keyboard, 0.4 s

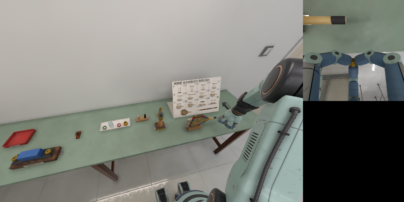R 511 608 396, 6 99 10, 95 -3 -30, 7, tips 0 -12 131, 10 5 131, -10 5 131. Base. Camera 698, 0 70 72, 100 0 0

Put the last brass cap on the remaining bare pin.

> a85 r37 s11 j2 x7
